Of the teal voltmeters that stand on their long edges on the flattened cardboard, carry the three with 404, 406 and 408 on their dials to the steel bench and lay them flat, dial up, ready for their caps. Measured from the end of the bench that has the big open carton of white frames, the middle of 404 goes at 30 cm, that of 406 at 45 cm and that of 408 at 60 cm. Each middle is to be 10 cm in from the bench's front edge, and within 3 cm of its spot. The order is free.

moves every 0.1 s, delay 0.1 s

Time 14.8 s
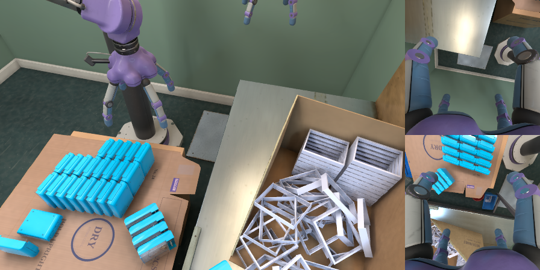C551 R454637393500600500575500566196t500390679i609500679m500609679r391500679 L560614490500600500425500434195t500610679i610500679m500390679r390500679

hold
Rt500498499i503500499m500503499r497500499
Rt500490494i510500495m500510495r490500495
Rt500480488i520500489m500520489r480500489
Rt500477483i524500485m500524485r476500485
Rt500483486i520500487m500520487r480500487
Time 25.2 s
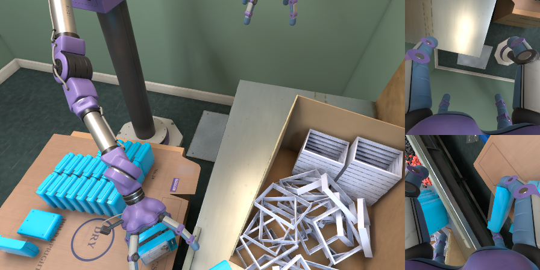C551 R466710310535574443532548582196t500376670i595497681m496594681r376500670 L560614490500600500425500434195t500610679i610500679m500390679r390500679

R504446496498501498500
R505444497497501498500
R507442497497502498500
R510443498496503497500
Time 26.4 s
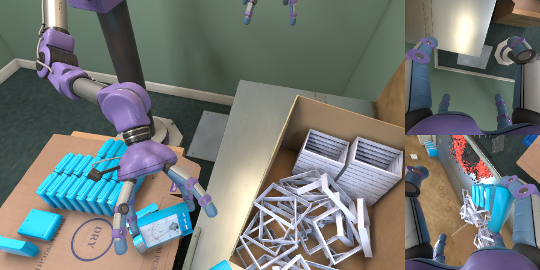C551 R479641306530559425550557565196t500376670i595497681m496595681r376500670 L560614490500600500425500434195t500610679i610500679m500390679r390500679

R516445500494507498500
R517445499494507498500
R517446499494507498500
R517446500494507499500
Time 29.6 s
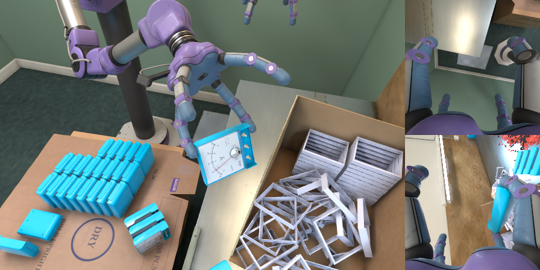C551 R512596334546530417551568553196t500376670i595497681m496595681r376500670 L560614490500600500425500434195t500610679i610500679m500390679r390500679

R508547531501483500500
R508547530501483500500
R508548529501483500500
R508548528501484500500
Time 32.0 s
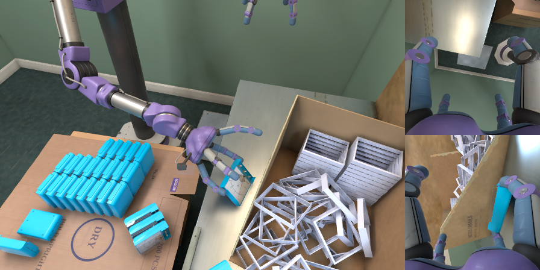C551 R526678363583531454515568572196t500376670i595497681m496595681r376500670 L560614490500600500425500434195t500610679i610500679m500390679r390500679

R487510507
R488512506
R489513506501500500500
R492515504
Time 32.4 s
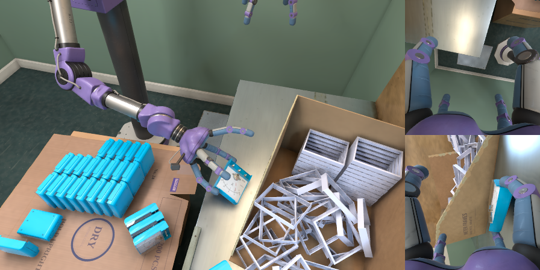C551 R520682366583531454515568572196t500376670i595497681m496595681r376500670 L560614490500600500425500434195t500610679i610500679m500390679r390500679

R500517500
R506519498
R507517497
R504513497
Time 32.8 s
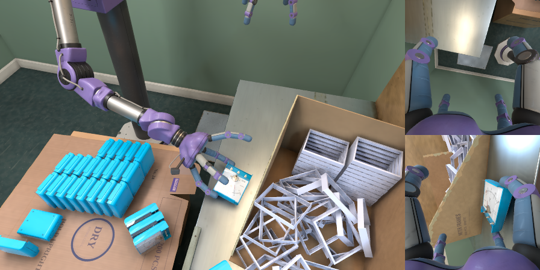C551 R521690366583531454515567572196t500376670i595497681m496595681r376500670 L560614490500600500425500434195t500610679i610500679m500390679r390500679

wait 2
R500502500
hold
Ri494504501m504493501
Ri498502501m502498501
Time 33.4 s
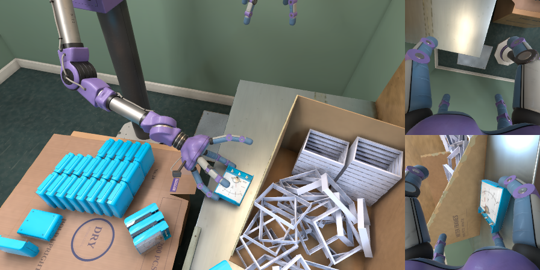C551 R521692365583532454514567573196t500376670i593495681m495593681r376500670 L560614490500600500425500434195t500610679i610500679m500390679r390500679

Rt500499500i501500500m500501500r499500499
R499500500t500497499i503501500m501504500r497500497
R499498500500500499500t500495497i505501500m501505500r494500495
R496492502t500491494i528504490m504528490r486500492
R493486504500500500500t500497498i528504489m504528489r488500494
R488478507t500502501i522503490m504521490r496500498
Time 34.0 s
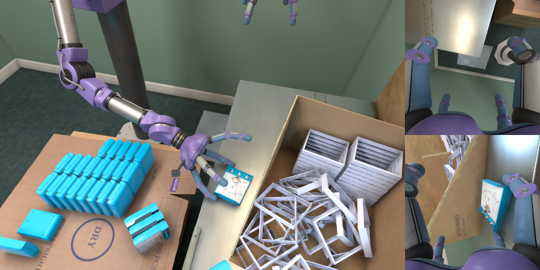C551 R520690366583531454515567573196t500369666i608497678m497609678r366500664 L560614490500600500425500434195t500610679i610500679m500390679r390500679

R482472510501500501500t500506504i509502495r505500502
R473467513502500503500t500505503i503501498m501502498r510500505
R465467513502501504500t500504502r510500506
R458475503503503505500
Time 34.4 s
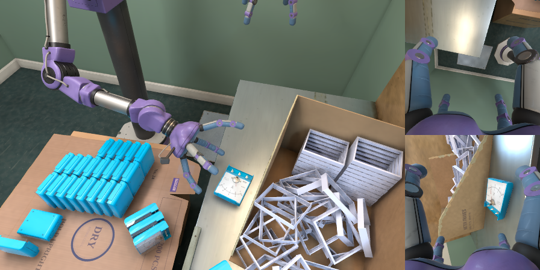C551 R511678370582534454514566574196t500374669i623500671m500623670r370500666 L560614490500600500425500434195t500610679i610500679m500390679r390500679

R454486489504507507500
R454495476505509508500m500501500
R456500469506511508500r501500501
R457505465506511507500
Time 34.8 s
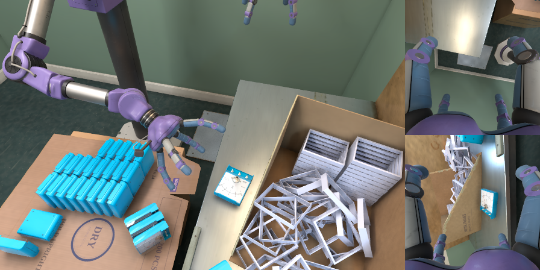C551 R492673365573544448516563576196t500376670i624500670m500624670r375500669 L560614490500600500425500434195t500610679i610500679m500390679r390500679

R459507463505512507500
R460509462505512507500
R461510462506512507500
R462514463506511506500
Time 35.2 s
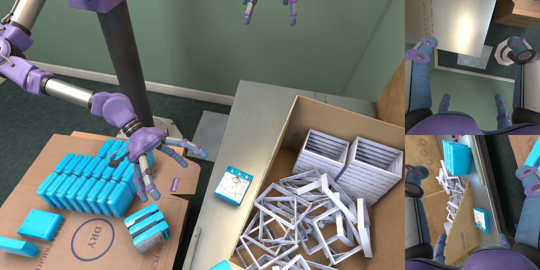C551 R475677349559555441523559578196t500376670i624500670m500624670r376500670 L560614490500600500425500434195t500610679i610500679m500390679r390500679

R463518464507511506500
R465524466507510507500
R469529469507509506500
R477533477506507505500
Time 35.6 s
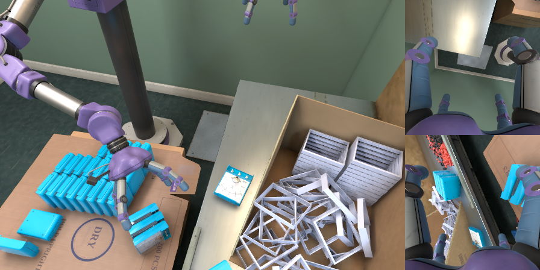C551 R459686335545565439530553579196t500376670i624500670m500624670r376500670 L560614490500600500425500434195t500610679i610500679m500390679r390500679

R486533485505505504500
R494527492503503503500
R498518497
R500509499500501501500
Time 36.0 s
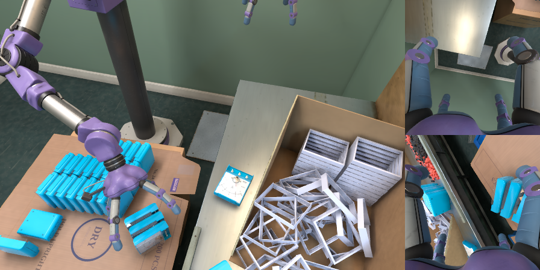C551 R454698329538571441532549581196t500376670i624500670m500624670r376500670 L560614490500600500425500434195t500610679i610500679m500390679r390500679

R500505500
hold
R500500500500500500500
hold
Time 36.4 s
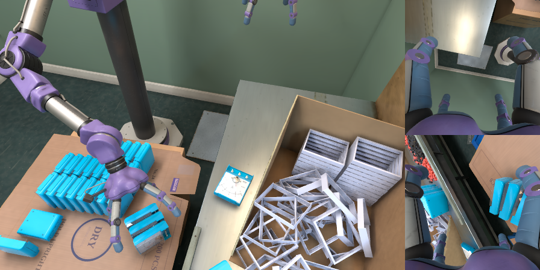C551 R453700329537572441533549581196t500376670i624500670m500624670r376500670 L560614490500600500425500434195t500610679i610500679m500390679r390500679

hold
hold
R502504497
R505508494501499501500
R508513491
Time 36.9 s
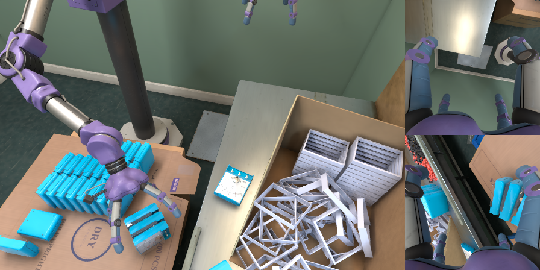C551 R454701328538572442532549581196t500376670i624500670m500624670r376500670 L560614490500600500425500434195t500610679i610500679m500390679r390500679

R510517488501500501500
R511522487501500501500
R511524486501499501500
R510524488
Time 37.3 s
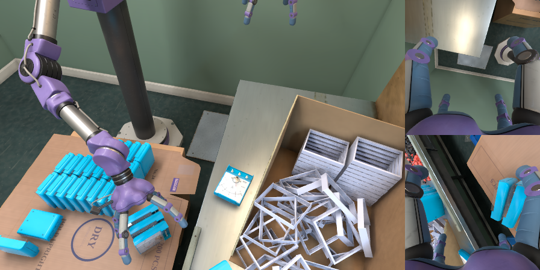C551 R458709323537574444530547583196t500376670i624500670m500624670r376500670 L560614490500600500425500434195t500610679i610500679m500390679r390500679

R508523490
R505519493500501501500
R503513495
R502507498
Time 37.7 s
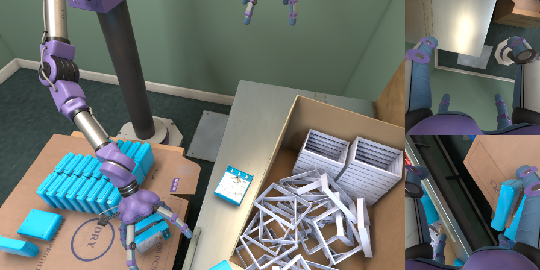C551 R461717319537575445530547583196t500376670i624500670m500624670r376500670 L560614490500600500425500434195t500610679i610500679m500390679r390500679

R500502499
hold
hold
hold
Ri488500506m500487506
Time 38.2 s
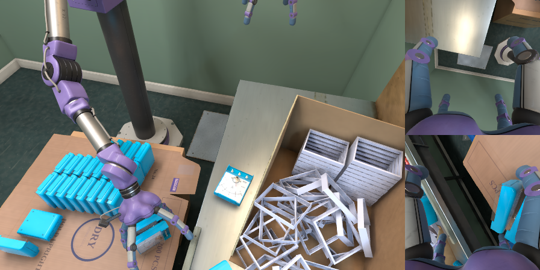C551 R461718319536575444530547583196t500376670i624500670m500624670r376500670 L560614490500600500425500434195t500610679i610500679m500390679r390500679

Ri487500506
Ri487500506m500487506
Ri487500505m500487505
Ri487500504m500487504
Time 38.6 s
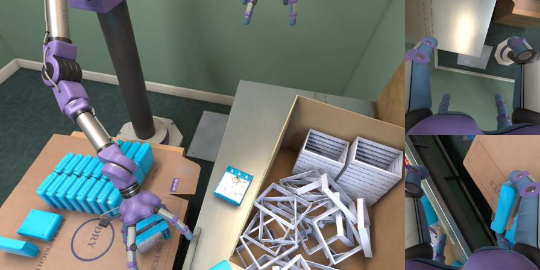C551 R461718319536575444530547583196t500376670i611500676m500612676r376500670 L560614490500600500425500434195t500610679i610500679m500390679r390500679

Ri487500504m500487504
Ri486500503m500486503
Ri486501503m500486503
Ri486502503m501486503
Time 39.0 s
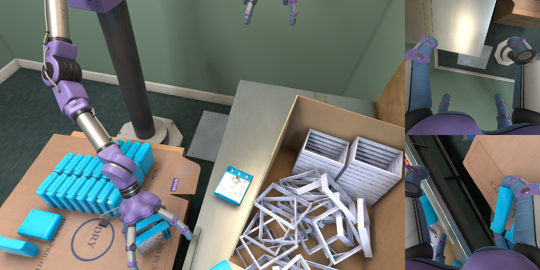C551 R461718319536575444530547583196t500376670i598499680m499598680r376500670 L560614490500600500425500434195t500610679i610500679m500390679r390500679

Ri486504502m504486502
Ri487506502m506487502
Ri488507502m507489502
hold
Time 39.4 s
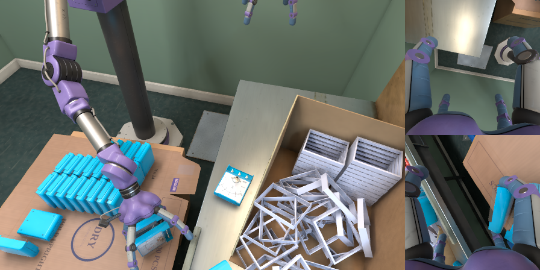C551 R461718319536575444530547583196t500376670i594497681m496594681r376500670 L560614490500600500425500434195t500610679i610500679m500390679r390500679

R500497499
R501491498
R502481497500500499500
R503471496
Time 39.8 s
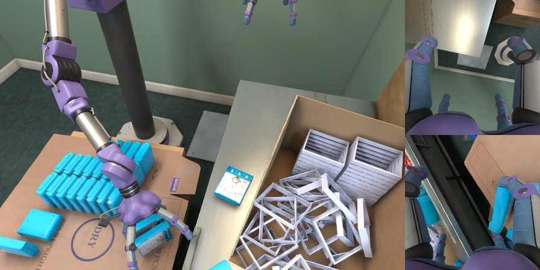C551 R462716318537574444530547583196t500376670i594497681m496595681r376500670 L560614490500600500425500434195t500610679i610500679m500390679r390500679

R503461495499500499500
R504453494498500499500
R504449494497501498500
R507446494496503497500
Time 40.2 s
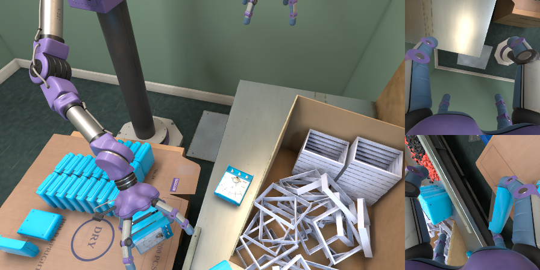C551 R463699316538572442531549581196t500376670i594497681m496595681r376500670 L560614490500600500425500434195t500610679i610500679m500390679r390500679

R509447495496504497500
R511446494495505497500
R511447494495506497500
R511446493495506498500
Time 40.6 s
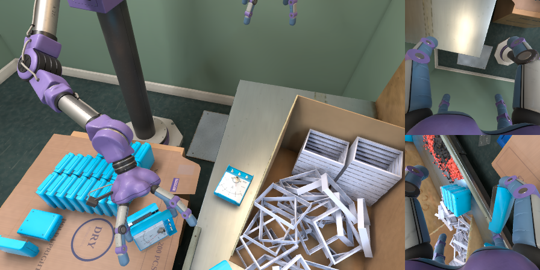C551 R467677313537566435539553576196t500376670i594497681m496595681r376500670 L560614490500600500425500434195t500610679i610500679m500390679r390500679

R512447493495506498500
R512447493495506498500
R512447495495507498500
R512447494495507498500
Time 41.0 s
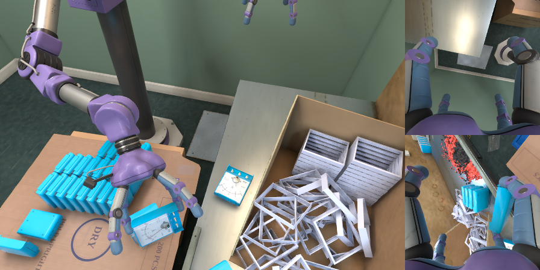C551 R471654310533560427547556568196t500376670i594497681m496595681r376500670 L560614490500600500425500434195t500610679i610500679m500390679r390500679

R513447494495507498500
R513448494494507498500
R514448495494507498500
R514447495494507498500
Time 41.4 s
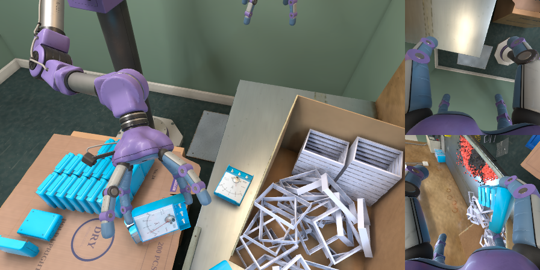C551 R476632308527554420555559558196t500376670i594497681m496595681r376500670 L560614490500600500425500434195t500610679i610500679m500390679r390500679

R514447495494507499500
R514447495494507499500
R514448495494507499500
R514448495494507499500
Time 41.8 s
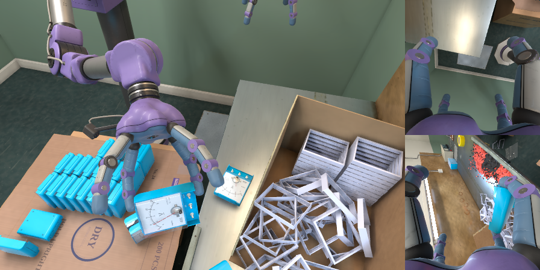C551 R482609305520547414562562548196t500376670i594497681m496595681r376500670 L560614490500600500425500434195t500610679i610500679m500390679r390500679

R515448495494508499500
R515447495494508499500
R515448496493507499500
R515449496493507500500
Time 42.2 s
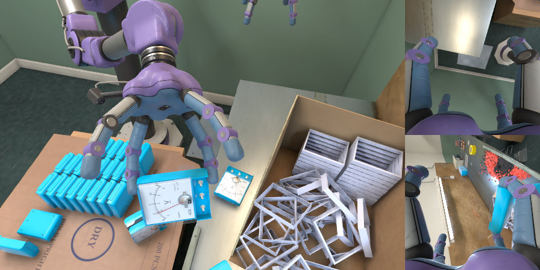C551 R488587302511540409567564537196t500376670i594497681m496595681r376500670 L560614490500600500425500434195t500610679i610500679m500390679r390500679

R514453496494507500500
R513459497495506500500
R510469497496504499500
R507478498497503500500
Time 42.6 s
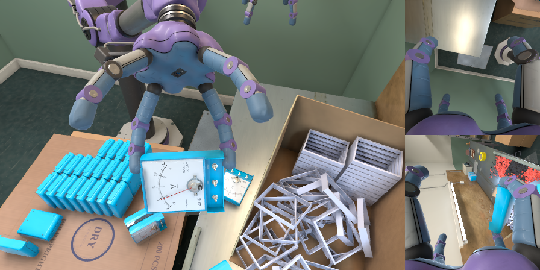C551 R493569301503533406570567526196t500376670i594497681m496595681r376500670 L560614490500600500425500434195t500610679i610500679m500390679r390500679

R505487499498502500500
R502494499
hold
R500500500
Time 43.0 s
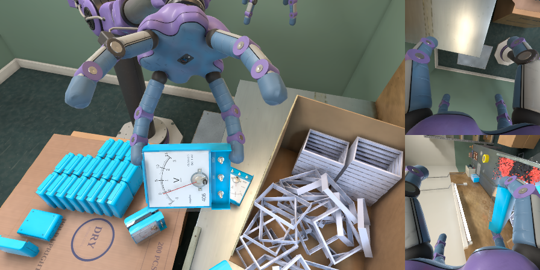C551 R494564300500532405571567523196t500376670i594497681m496595681r376500670 L560614490500600500425500434195t500610679i610500679m500390679r390500679

hold
R501500501499499500500
R502504505499498500500
R504509510500497500500
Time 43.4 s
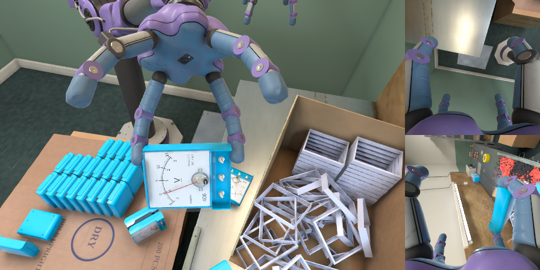C551 R494564300501531405571567523196t500376670i594497681m496595681r376500670 L560614490500600500425500434195t500610679i610500679m500390679r390500679

R507515518500495500500
R510521524500492500500
R512528531500490500500
R514531536500489500500
